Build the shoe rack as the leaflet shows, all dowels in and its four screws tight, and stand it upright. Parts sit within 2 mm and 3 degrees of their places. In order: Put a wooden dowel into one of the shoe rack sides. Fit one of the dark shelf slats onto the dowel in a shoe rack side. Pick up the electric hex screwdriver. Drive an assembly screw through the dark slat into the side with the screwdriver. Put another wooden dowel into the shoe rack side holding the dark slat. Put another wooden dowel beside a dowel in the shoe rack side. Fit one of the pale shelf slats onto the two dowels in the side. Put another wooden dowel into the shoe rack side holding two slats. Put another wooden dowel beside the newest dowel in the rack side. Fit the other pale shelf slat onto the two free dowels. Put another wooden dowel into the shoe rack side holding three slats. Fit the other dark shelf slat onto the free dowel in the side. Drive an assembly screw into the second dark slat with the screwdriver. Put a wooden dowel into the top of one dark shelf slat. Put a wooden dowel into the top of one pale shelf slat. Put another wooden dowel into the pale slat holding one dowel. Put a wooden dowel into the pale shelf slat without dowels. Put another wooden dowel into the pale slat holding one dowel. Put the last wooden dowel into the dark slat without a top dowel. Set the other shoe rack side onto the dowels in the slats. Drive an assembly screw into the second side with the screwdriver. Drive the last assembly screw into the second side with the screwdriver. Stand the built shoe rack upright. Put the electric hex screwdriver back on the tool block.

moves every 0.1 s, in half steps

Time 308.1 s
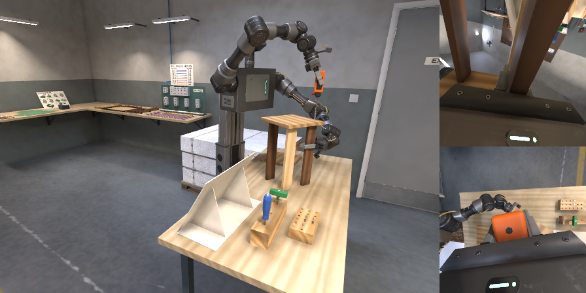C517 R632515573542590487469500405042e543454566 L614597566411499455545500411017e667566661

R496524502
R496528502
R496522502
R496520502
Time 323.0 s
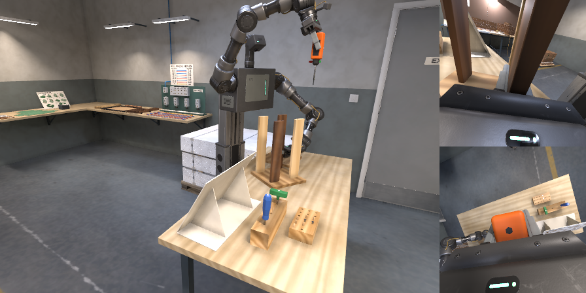C517 R611476537536590475443500418042e533438580 L585624616410500457457500590017e672576687

hold
hold
hold
hold
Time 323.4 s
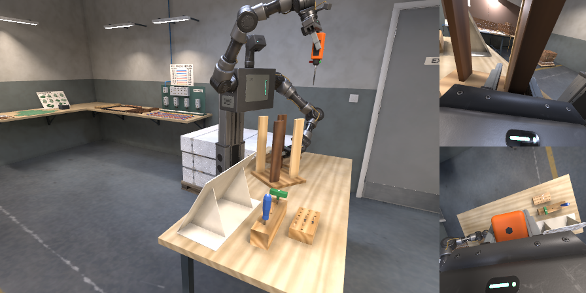C517 R611476537536590475443500418042e533438580 L585625616410500456456500590044e672576688

hold
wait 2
L509500505
L517498510
L535498518
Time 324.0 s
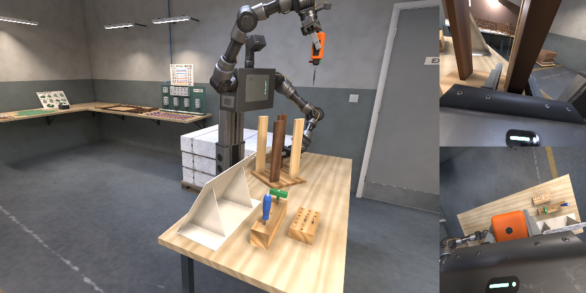C517 R611476537536590475443500418042e533438580 L586625617410500456456500590044e673576689

L549496525
L568496535
L581492540
L590482545
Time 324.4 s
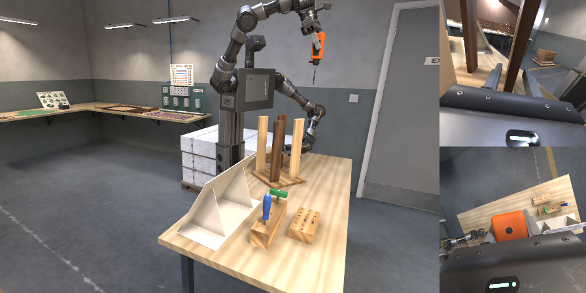C517 R611476537536590475443500418042e533438580 L597624622410500456456500590044e678571696

L590464545
L575434541500504500500
L559408532
L548392528498504501500e541412546
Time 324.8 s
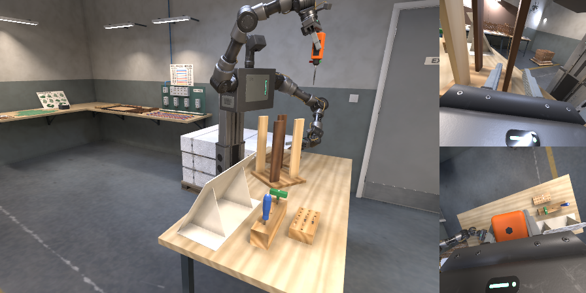C517 R611476537536590475443500418042e533438580 L615612631410500457457500590044e686558706

L546390529498504501500
L549390530501506502500
L549390530501506502500
L551390529
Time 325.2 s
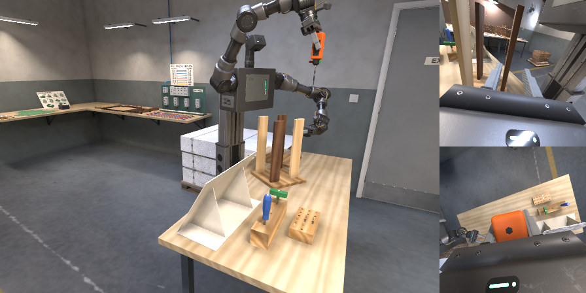C517 R611476537536590475443500418042e533438580 L623593636409500459459500591044e692542717

L549390530498504501500
L549392530500504500500
L549390530500506500500
L549390530
